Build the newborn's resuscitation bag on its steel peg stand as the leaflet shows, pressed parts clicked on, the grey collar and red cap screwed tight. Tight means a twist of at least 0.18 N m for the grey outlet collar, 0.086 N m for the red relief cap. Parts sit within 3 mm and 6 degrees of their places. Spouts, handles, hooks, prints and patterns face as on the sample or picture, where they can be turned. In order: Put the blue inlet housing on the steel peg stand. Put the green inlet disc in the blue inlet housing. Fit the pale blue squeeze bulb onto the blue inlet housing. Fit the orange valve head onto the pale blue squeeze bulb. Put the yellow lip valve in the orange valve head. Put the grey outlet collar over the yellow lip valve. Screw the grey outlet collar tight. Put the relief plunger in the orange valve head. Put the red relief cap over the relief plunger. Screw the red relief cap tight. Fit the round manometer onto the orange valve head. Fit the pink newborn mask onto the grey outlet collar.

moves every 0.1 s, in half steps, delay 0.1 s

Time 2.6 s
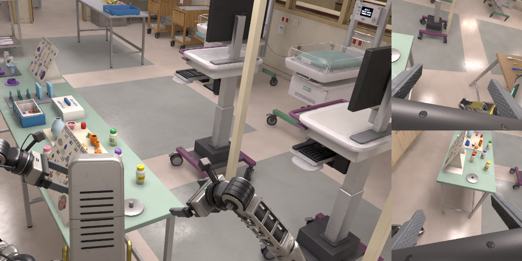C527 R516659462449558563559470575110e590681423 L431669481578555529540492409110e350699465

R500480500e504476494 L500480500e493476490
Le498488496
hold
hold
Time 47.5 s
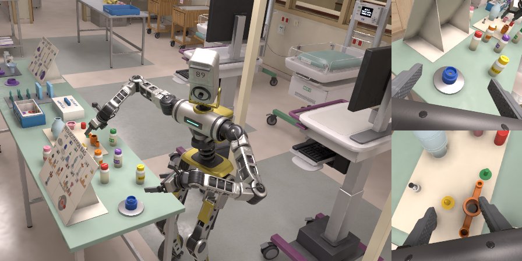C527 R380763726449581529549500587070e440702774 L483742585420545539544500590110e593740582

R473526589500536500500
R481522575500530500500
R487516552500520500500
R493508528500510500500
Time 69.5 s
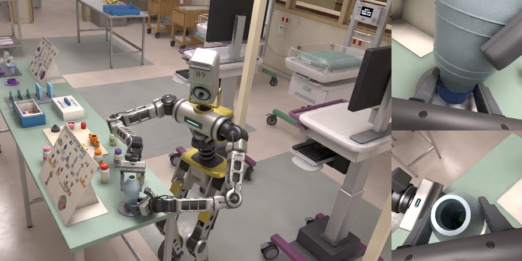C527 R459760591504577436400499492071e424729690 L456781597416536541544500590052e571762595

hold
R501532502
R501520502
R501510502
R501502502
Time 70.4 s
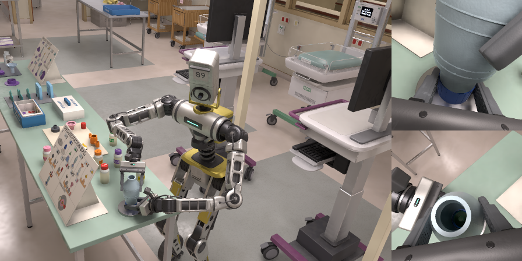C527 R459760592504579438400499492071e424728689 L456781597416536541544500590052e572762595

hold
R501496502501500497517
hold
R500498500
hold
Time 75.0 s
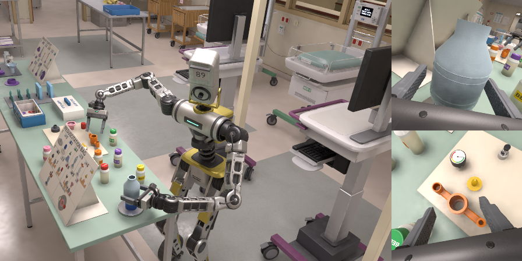C527 R385771727494582443400499509055e452701782 L455765598410509544544500590096e571766600

R499534483
R499526487
R499514494
hold
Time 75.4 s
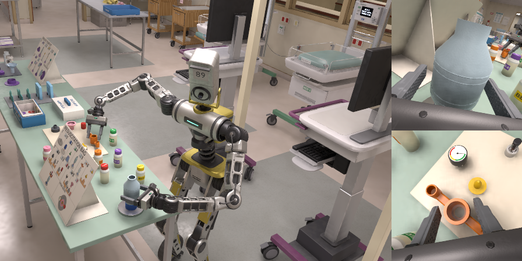C527 R385776725494582443400500509055e449702781 L455765598410509544544500590096e571766600

hold
R500500500500500500460 L500500500500500500460
R500500500500500500460 L500500500500500500460
R500500500500500500460 L500500500500500500460
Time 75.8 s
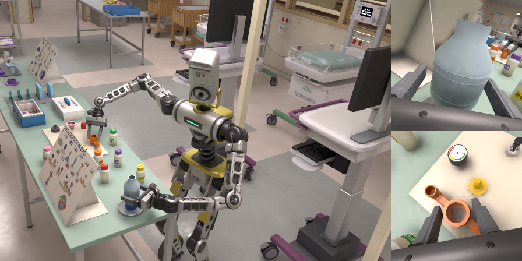C527 R385776725494582443400499509040e449702781 L455765598411509544544500590071e571766600

L500500500500500500490
L500500500500500500490
L500500500500500500490
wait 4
R500478500
R502452499e515494509
R507428490e521494512
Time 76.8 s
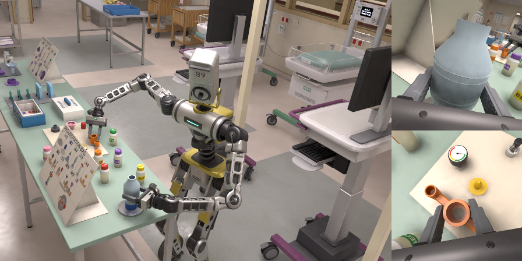C527 R385773725494582443400499509040e451702782 L455765598411509544544500590070e571766600

R515418475
R532432450
R547454425
R553470414499500498500
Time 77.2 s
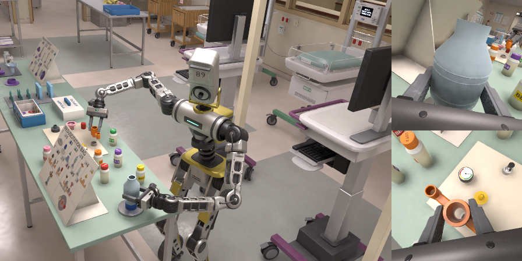C527 R390758716494582443400499509040e454698784 L455765598410509544544500590070e571766600

R555476413
R555476413
R555476413e482502490
R557478412
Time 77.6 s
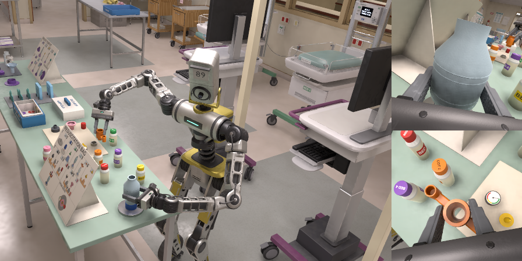C527 R404752695495582443400500509040e452697782 L455765598410509544544500590070e571766600

R556476411
R555478413
R555478413
R555478413
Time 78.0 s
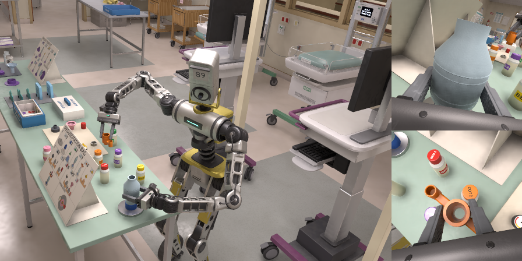C527 R415747678495582443400500509040e442699775 L455765598411509544544500590070e571766600

R555478413
R555478413
R554478411
R556478411e432546390
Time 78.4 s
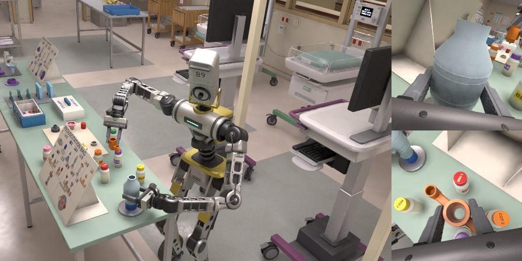C527 R427742659495582443400500509040e426710758 L455765598410509544544500590070e571766600

R557478412
R557478412
R557478412
R557478412
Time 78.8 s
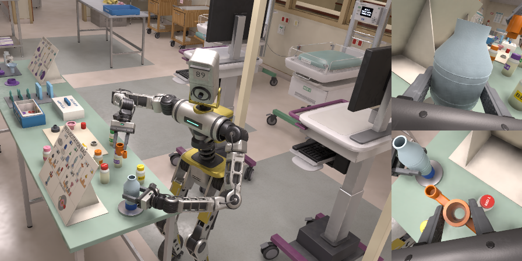C527 R440737639495582443400500509040e416716730 L455765598410509544544500590070e571766600

R557478412
R557478412e502488380
R554478416
R546480428
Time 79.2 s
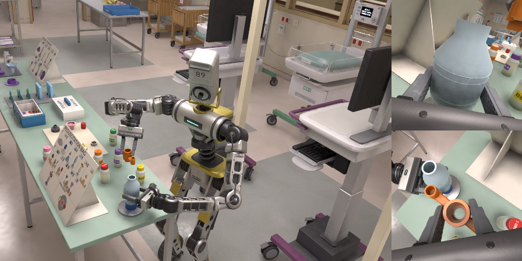C527 R452733620495582443400500509040e417715702 L455765598410509544544500590070e571766599

R538486443
R525492462
R514494478
R508496488
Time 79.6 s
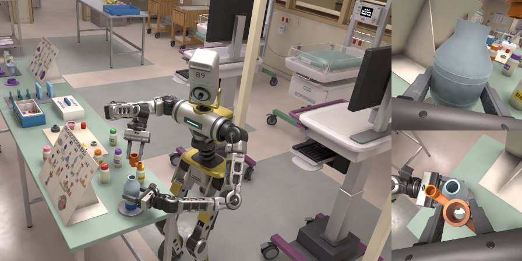C527 R459730608495582443400500509040e420713691 L455765598410509544544500590070e571766599

R505498491
hold
hold
hold
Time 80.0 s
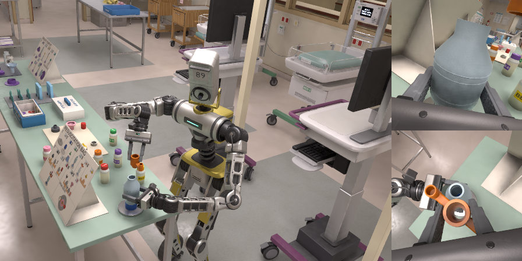C527 R460730607495582443400500509040e421713690 L455765598411509544544500590070e571766599

R499504478
R497508455
R495512441
R495516441
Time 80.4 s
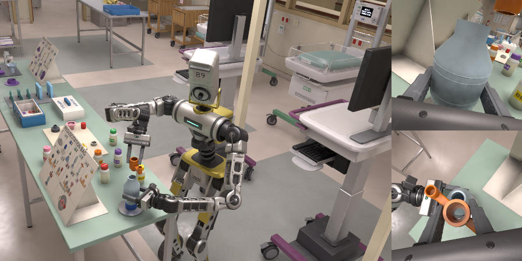C527 R459732597495582443400500509040e423713684 L455765598411509544544500590070e571766599

R496522462
R498526486
R499526498
R500522500
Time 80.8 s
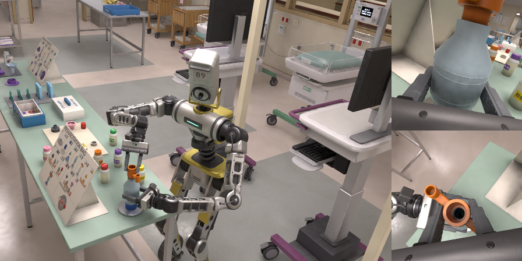C527 R459737594495582443400500509040e425716682 L455765598411509544544500590070e571766599

R500512500
R500504500
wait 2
R500510500
R500516500
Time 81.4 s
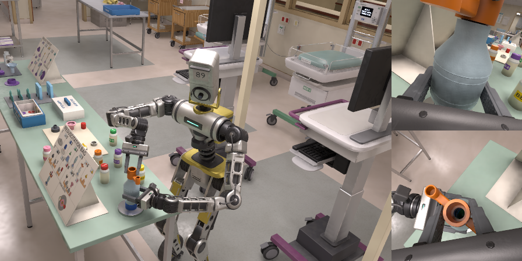C527 R459738594494582442400500509040e425716682 L455765598410509544544500590070e571766599

R500524500
R500530500
R500538500
R500544500
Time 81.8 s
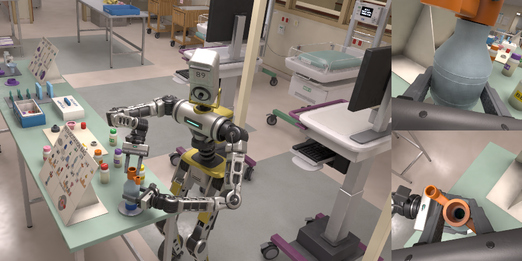C527 R459738594494580441400500510040e424717683 L455765598410509544544500590070e571766600

R500544500
hold
hold
R500528500
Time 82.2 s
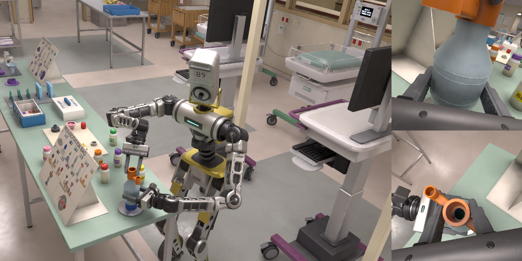C527 R459739594493579440401499510040e424718683 L455765598410509543543500590070e571766600

R500516500
R500508500
R501500502
R503496501
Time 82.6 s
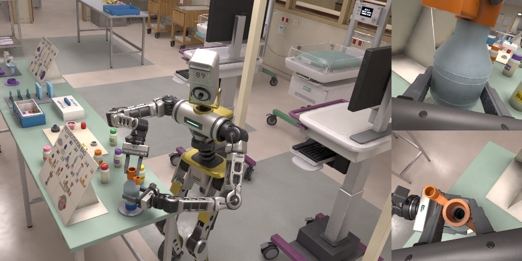C527 R459739594494581442401500510040e424717683 L455765598410509543543500590070e572766599

R503494501
hold
hold
hold
R501496502502496499515
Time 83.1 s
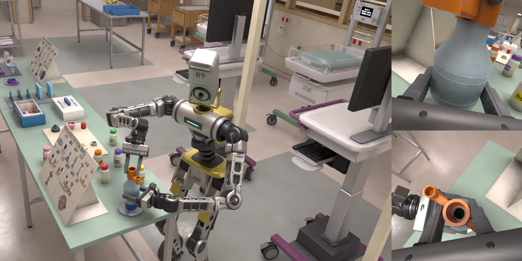C527 R459738594493581442401499510040e425717682 L455764598410509543543499590070e572766599

hold
hold
R500502500
hold
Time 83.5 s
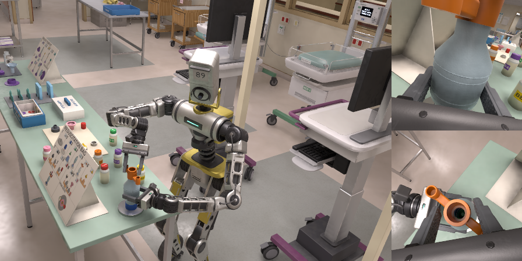C527 R459738594494582443400500509055e425716682 L455765598411509544544500590070e571766599

hold
hold
R501480511500502500500
R496462526500506500500
R474462549500512500500
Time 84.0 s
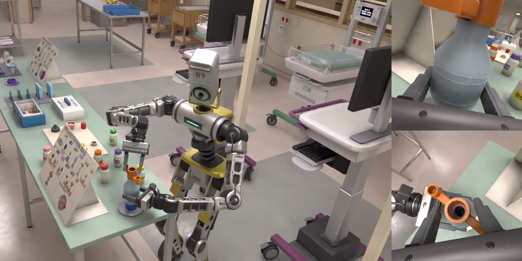C527 R459733596493582443401500511055e424714683 L455765598411509544544500590070e571766599

R448476570500520500500
R431490580499524498500
R427502582500526500500
R427510582500526500500
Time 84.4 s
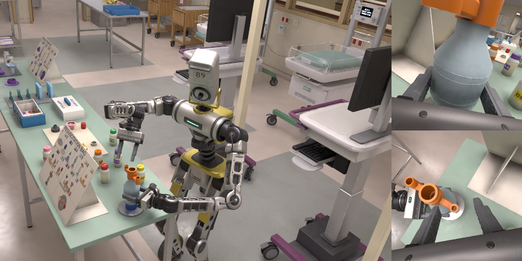C527 R445730613484581444404500528055e417714699 L455765598411509544544500590070e571766599

R429516585500524500500
R433520588500524500500
R435522589502526499500
R437522588502526499500e506492605
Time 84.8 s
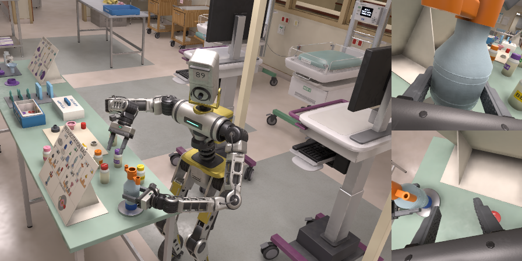C527 R430734632474581448411500546055e415716722 L455765598411509544544500590070e571766599

R439524587501526502500e513490606
R440526589501524502500
R440528589500524500500
R441528591500526500500
